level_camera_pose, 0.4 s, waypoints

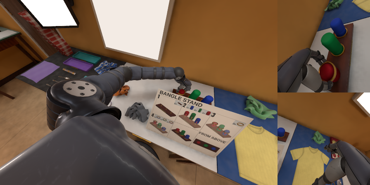R 565 252 5, 0 100 0, 71 0 71, 96, tips 15 -12 123, 21 106 124, 4 106 125, -13 107 122, -28 104 102. L 331 574 419, 0 100 1, -96 0 -28, 54, tips 15 -11 125, 23 -80 125, 6 -79 126, -10 -43 56, -22 -42 51. Base. Head 45 55. Camera 1433, 0 82 57, 100 0 0
R641563251500600500571500571096t500500500i500500500m500500500r500500500l500500500 L583644355500600501404500472054t500500500i500500500m500500500r500500500l500500500 B500500500 E500500

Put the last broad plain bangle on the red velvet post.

L583646355500600501404500472039t502481498i499508500m500509498 E499500
